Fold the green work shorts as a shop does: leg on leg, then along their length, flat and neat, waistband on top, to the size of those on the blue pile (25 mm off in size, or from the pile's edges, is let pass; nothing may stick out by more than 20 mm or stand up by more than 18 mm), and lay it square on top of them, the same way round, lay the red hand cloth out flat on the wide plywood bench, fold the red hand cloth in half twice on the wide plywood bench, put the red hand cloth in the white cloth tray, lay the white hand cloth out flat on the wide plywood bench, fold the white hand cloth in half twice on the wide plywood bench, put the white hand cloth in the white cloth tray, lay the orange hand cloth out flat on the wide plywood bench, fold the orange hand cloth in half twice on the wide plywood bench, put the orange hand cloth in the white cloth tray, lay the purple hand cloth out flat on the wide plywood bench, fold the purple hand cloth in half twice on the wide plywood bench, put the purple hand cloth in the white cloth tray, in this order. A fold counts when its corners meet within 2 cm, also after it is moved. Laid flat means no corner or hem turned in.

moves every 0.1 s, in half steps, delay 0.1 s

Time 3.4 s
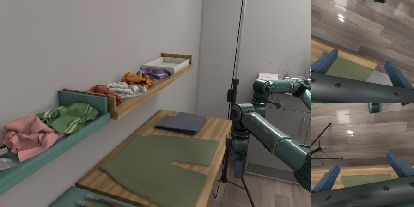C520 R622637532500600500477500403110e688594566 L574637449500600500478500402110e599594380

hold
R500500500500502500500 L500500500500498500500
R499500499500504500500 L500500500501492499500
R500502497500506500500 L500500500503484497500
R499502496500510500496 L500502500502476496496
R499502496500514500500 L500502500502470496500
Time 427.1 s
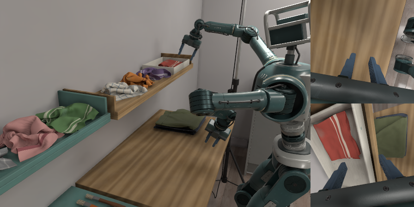C520 R548572660469594513587534464075e639533638 L570661540477590537585537462031e541579465

R503532489492504483500e470526506
R502534496496502490500
R503530497497500494500
R503528497497500494500
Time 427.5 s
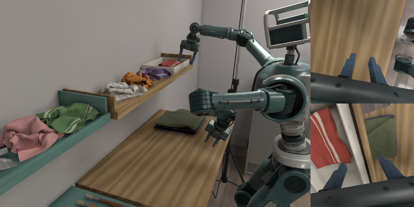C520 R549579658481598509589521461075e632538639 L570661540477590537585537462031e541579465

R500520500
R500512500
R500506500
hold
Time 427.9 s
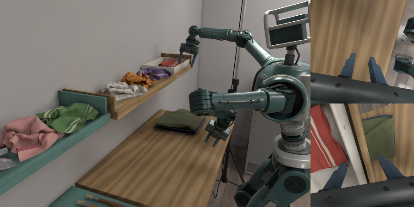C520 R549583657483598508590519460075e632539639 L570661540477590537585537462031e541579465

hold
R500504500
R501508501
R501512501
R500514500
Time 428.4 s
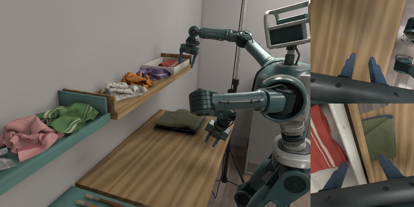C520 R549584657483598508590519460075e632539640 L570661540477590537585537462031e541579465

R499512501
R499508501
R500504500
hold
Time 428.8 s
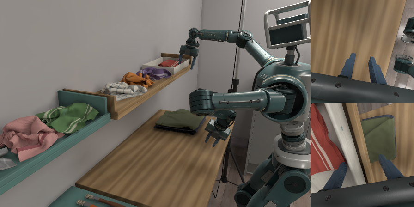C520 R549586658483598508590519460075e632540640 L570661540477590537585537462031e541579465

hold
R500500500
R500502500
R500504500
R500506500
R500506500
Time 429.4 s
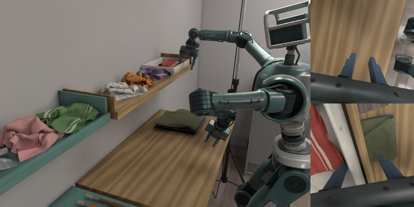C520 R549587658483598508590519460075e632540640 L570661540477590537585537462031e541579465

R500504500
R500504500
R500504500
R500504500
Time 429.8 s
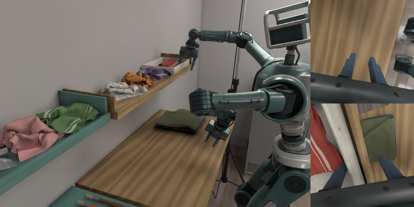C520 R549588658483598508590519460075e632540640 L570661540477590537585537462031e541579465

R500504500
R500506500
R500506500
R500504500
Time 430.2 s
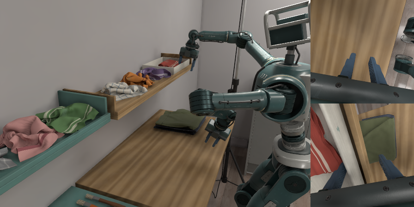C520 R549589658483598508590519460075e632540641 L570661540477590537585537462031e541579465

R500504500
R501506501
R500500500
hold
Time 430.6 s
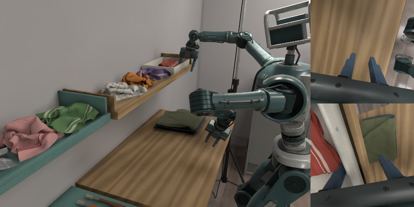C520 R549590658482598508590520461075e633540641 L570661540477590537585537463031e541579465

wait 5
R500502500
hold
R499504499
R497504497
R497504497
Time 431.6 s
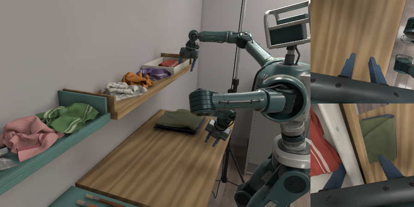C520 R549590657482598508590519460075e632540641 L570661540477590537585537462031e541579465

R496504496
R496504496
R496504496
R496504496
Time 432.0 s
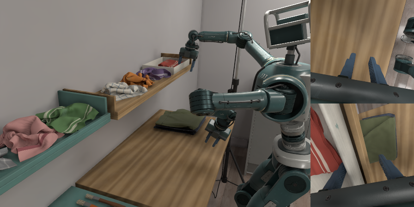C520 R548590657482598508590520460075e632540640 L570661540477590537585537462031e541579465

R496504496
R496504496
hold
hold
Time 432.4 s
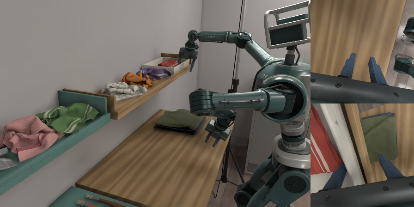C520 R547590656482598508590520460075e631540640 L570661540477590537585537462031e541579465

R499504499
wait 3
R500498500
R499494499
R499486499
R500478500500498503500
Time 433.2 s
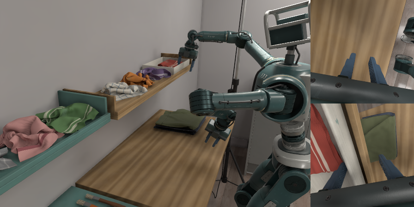C520 R547589656482598508590519460075e631540640 L570661540477590537585537462031e541579465

R500470500
R501466501501498504496e501496501
R500460506507492507500e515496505
R501456510512486513496
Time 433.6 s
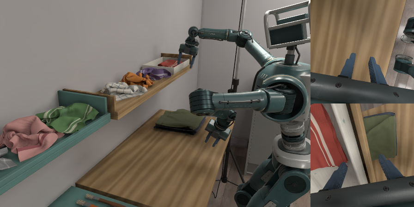C520 R547583656480598508590521462071e631539639 L570661540477590537585537462031e541579465

R501454510514482517500
R501460510514478517492
R497470508517474512500
R493480507518472505492
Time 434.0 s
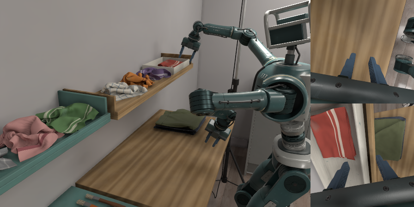C520 R547573658468594514591535477059e638536641 L570661540477590537585537463031e541579465

R486484505520472501500
R481486506520470501492
R480490508518470499500
R478492509518470499492
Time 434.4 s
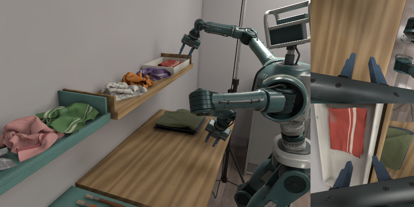C520 R544569659462590519592538503042e638535640 L570661540477590537585537463031e541579465

R477494508518470499500
R480496505518470499500
R484500504519470496500e490508501
R489502502519472494496e489508500
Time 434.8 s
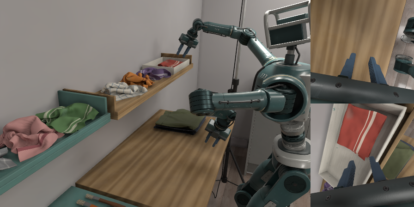C520 R540568661458588522589535529034e636536639 L570661540477590537585537462031e541579465

R490506501519472491500
R489506500519472491500
R489510500519472491500
R490512498520470489497
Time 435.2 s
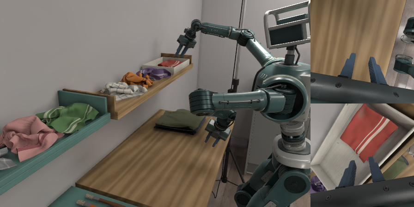C520 R537569661458587526582524553030e633537639 L570661540477590537585537462031e541579465

R493514498519470488500e491510503
R493516498517472489500e491514505
R493516498516476491500e496510504
R493518498514480492500
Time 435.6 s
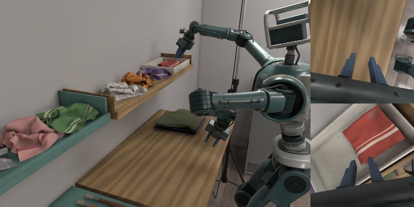C520 R535572661460587529569508572027e631539639 L570661540477590537585537462031e541579465

R494522500509486495500
R496526501504490496500
R497528500503492494500
R497530500503494494500
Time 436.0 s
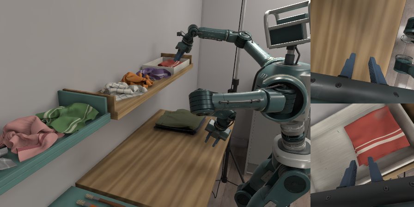C520 R534577661460587530560499580027e630540640 L570661540477590537585537463031e541579465

R499524499503496497500
R500516500
hold
hold
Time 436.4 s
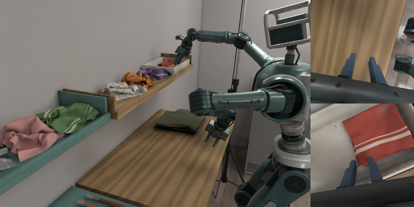C520 R534582661462587531557496582027e630542640 L570661540477590537585537462031e541579465

hold
R500502500500502500500
R500506503500504500500
R500508503500506500500
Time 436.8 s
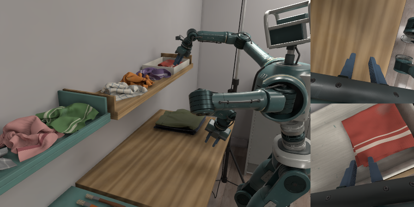C520 R534582661462587531558496582027e630542640 L570661540477590537585537462031e541579465

R500510503500506500500
R500510503501506501500
R500508503501506501500
hold
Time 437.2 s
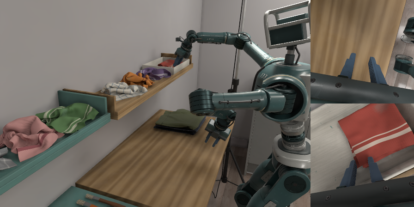C520 R534585661463587533561496579027e629542640 L570661540477590537585537462031e541579465

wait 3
R500502500
R500504500
R500506500
R500506500
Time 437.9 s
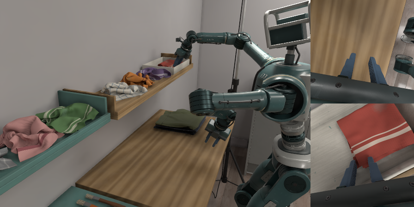C520 R534585661463587534562496578027e629542640 L570661540477590537585537462031e541579465

R500506500
R500504500500500500497
R500504500500500500496
R500506500500500500490
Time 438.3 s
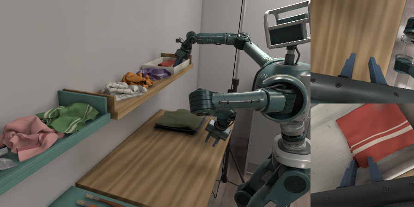C520 R534586661463586534562496578027e629542640 L570661540477590537585537462031e541579465

R500500500500500500503
hold
hold
hold
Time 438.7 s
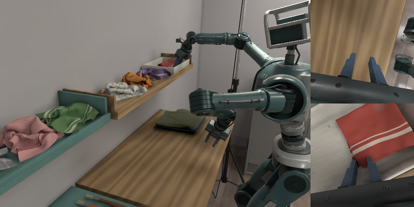C520 R534586661463586534562496578026e629542640 L570661540477590537585537463031e541579465

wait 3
R500502500
R500504500499500499496
hold
R500504500
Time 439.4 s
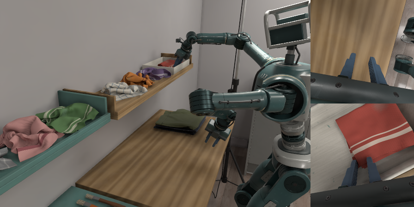C520 R534586662463587534562496578023e629542640 L570661540477590537585537462031e541579465

R500506500500500500500
hold
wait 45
R500506500500500500496
hold
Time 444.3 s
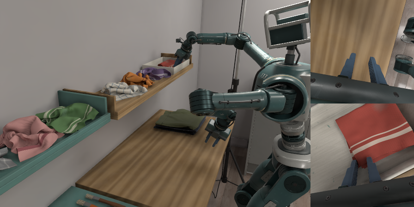C520 R534586661463586534562496578023e629542640 L570661540477590537585537463031e541579465

R500506500499500499495
hold
R497506500499500499496
hold
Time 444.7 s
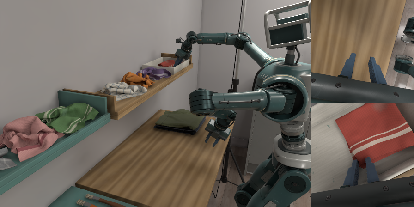C520 R534586662463587534562496578014e629542640 L570661540477590537585537463031e541579465

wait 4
R500502500500500500500
hold
R497498500
R499492499
R499484499
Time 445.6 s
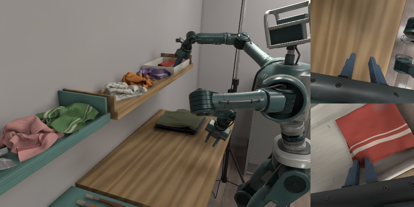C520 R534586662463587534562496578014e629542640 L570661540477590537585537462031e541579465

R500478500500500503503e500502503
R503472500
R506468500500496506500
R510460496500494506500
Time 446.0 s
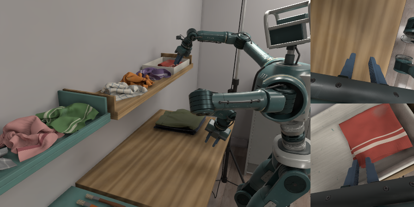C520 R534581661462586534562497578017e629542640 L570661540477590537585537462031e541579465

R516456493500496506500
R519458491500496506500
R520460489501494507504
R527462488503492509500
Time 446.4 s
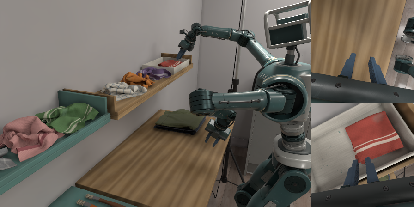C520 R537571660456584532559500581017e635538641 L570661540477590537585537462031e541579465

R534464484504490507500e549498517
R543468482504488507503
R545472480504490507500
R534480484504492504500
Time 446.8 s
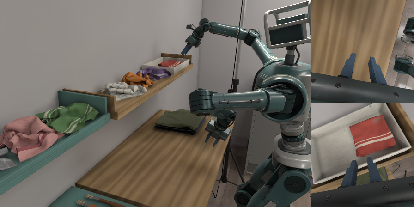C520 R546564656449580531552501585024e645537644 L570661540477590537585537462031e541579465

R522488488503494503500
R509496495
hold
hold
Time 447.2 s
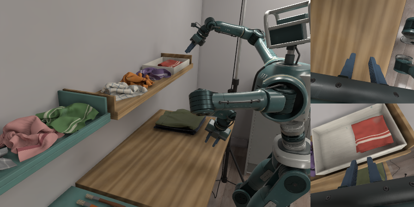C520 R550561654446579530549500587024e652537646 L570661540477590537585537463031e541579465

B501502500
R500500500 B503509499
B505517498
B506521497
B506520498
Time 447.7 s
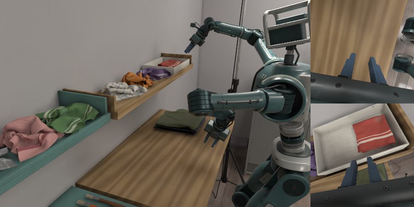C520 R548562652446579530550501587024e650537643 L567661537477590537585537462031e539579463

B504514499
hold
R503500503
hold
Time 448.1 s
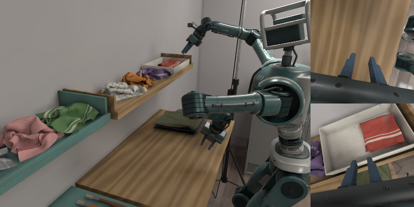C520 R544561646447579531550500587024e646537638 L563661532477590537585537462031e534579458

hold
hold
hold
hold
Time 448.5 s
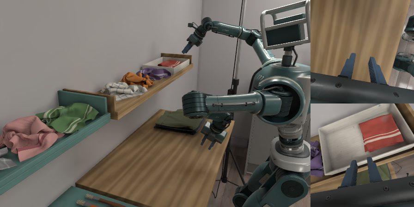C520 R544561647446579531550500587024e646537638 L563661533477590537585537462031e534579459

R498500510500498500503
R494502520499498499506
R490506534499496496500
R487508548499492496504
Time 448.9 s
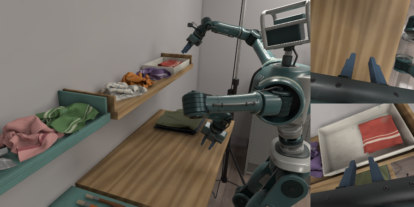C520 R544561649446579530549501587030e646538638 L563661533477590537585537462031e534579459

R486512552499492496500
R486514552497492494504
R484514548497492494500
R484516548499492496500
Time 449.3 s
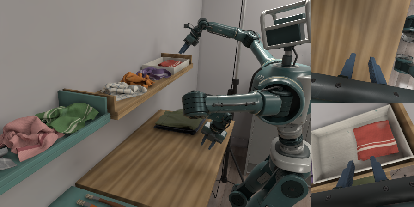C520 R541564660448582525544500590038e641540639 L563661533477590537585537462031e534579459

R484520548499494496500
R481524547499498496500
R482528545499500496500
R483530538499500496500
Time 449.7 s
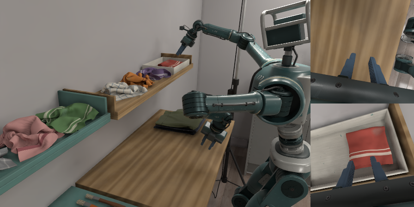C520 R537568671450584522540500592038e633543638 L563661533477590537585537462031e534579459

R489530529499502496500
R494530520
R495532510499500499500
R497532506
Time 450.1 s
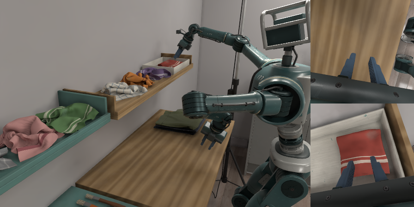C520 R534575677453586521541500591038e627546637 L563661533477590537585537462031e534579459

R498532504499500499500e500518508
R500532500
R500522500
R501514501
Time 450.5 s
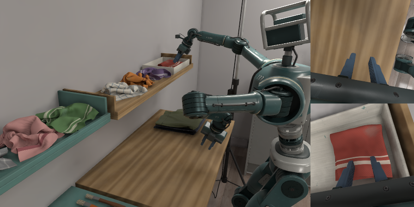C520 R534582678454586520540500592038e627550639 L563661533477590537585537462031e534579459

hold
hold
hold
R499500499
R499502499
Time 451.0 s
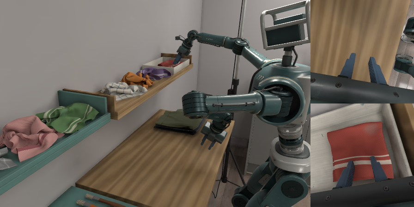C520 R534584678454586520540500591038e628550639 L563661533477590537585537462031e534579458

R500504500
R501504501
R500504500
R500506500
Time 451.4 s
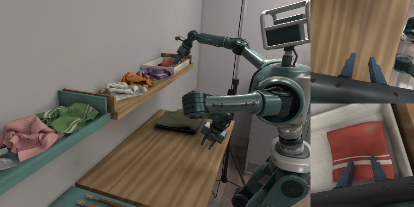C520 R534584678454586520540500592038e628551639 L563661533477590537585537462031e534579458

R500506500
R500504500
R500504500
R500504500
